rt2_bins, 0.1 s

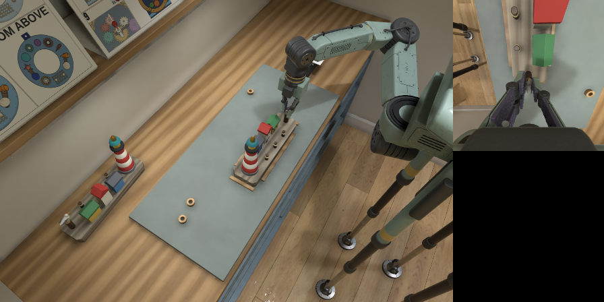R 568 -41 113, 0 0 -100, 100 -2 0, 14. Base. Camera 320 730 977, 32 -48 -82, -84 -54 -1

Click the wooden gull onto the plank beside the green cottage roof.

0 128 128 126 128 128 128 255 128 128 128
